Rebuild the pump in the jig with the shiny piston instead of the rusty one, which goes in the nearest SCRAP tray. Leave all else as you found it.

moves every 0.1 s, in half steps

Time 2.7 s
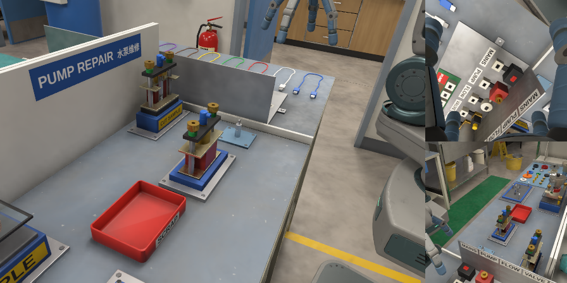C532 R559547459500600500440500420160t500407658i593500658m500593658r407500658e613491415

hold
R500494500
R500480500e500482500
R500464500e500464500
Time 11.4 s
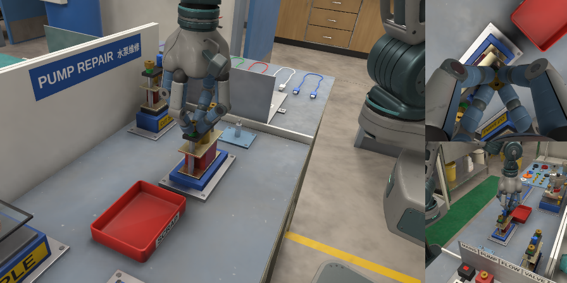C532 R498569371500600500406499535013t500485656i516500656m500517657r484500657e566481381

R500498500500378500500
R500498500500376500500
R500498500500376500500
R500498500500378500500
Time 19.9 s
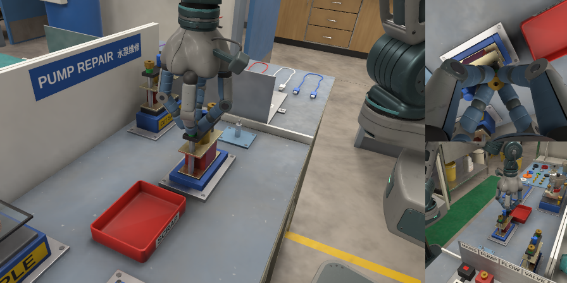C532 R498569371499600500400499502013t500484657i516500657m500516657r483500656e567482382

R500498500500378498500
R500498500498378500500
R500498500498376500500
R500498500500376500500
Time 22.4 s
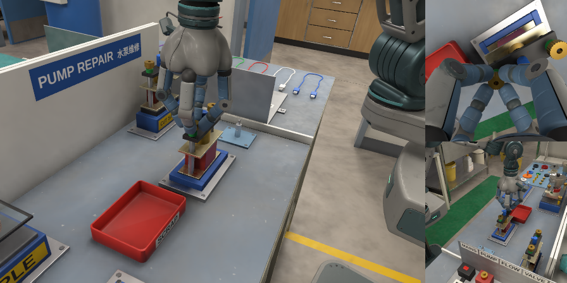C532 R498568371499600500598501481018t500482657i518500657m500519658r481500657e567485388

R502488500500566500500t500496500i504500499m500504499r496500500
R500496500500600500500t500496500r498500500
R500500500500616500500i503500500m500503500r498500500
R500502500498620500500
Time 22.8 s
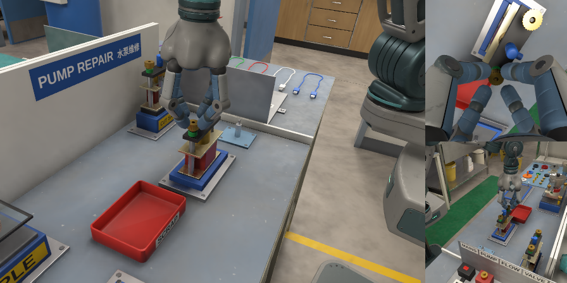C532 R498566371499600500568501426026t500477657i522500657m500522657r478500657e567484387

R500500500500620500500t500499500r499500501e498500501
R500500500500620500500i501500501r499500501
R501500502500620500500
R500500500500620500500
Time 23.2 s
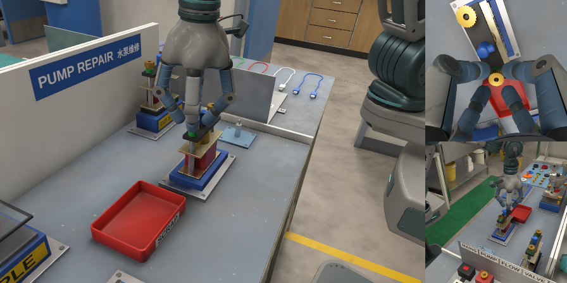C532 R498566371499600500486500401028t500477657i524500657m500523658r477500658e567483387

R500500500500620500500
R500500500500620500500
R500500500500620500500
R500500500500620500500
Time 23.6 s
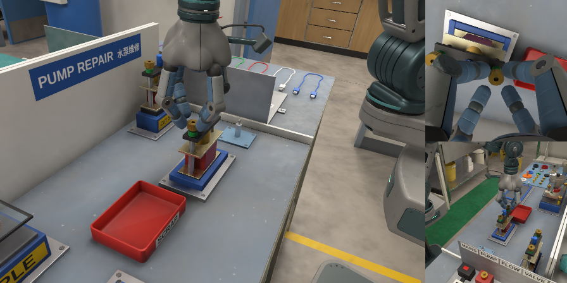C532 R498566371500600501415500447028t500477657i524500658m500523658r477500658e567482385

R500498500500620500500
R500498500500620500500
R502500500500620500500
R500500500500620502500
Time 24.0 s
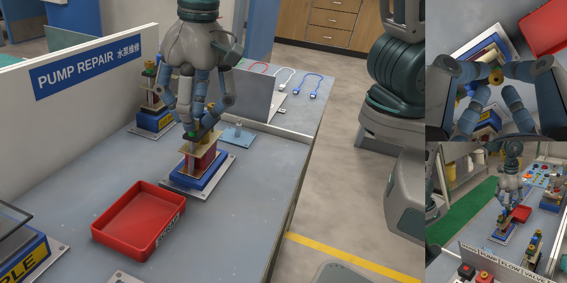C532 R498566371500600500405500532028t500477657i524500658m500523658r477500658e567481382

R500500500500620502500
R500500500500620500500
R500500500500622500500
R502500500500622500500
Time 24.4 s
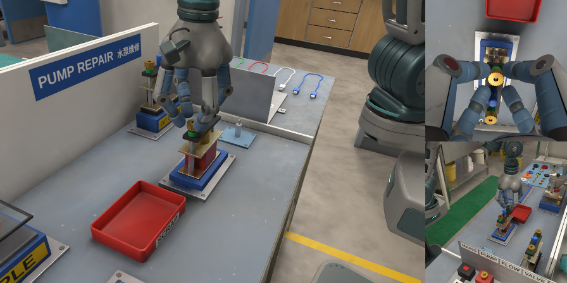C532 R498566371500600500465500594028t500477657i524500658m500523658r477500658e567480380

R502500500500620500500
R500500500500620500500
R500502500500620500500
R500506500500614500500
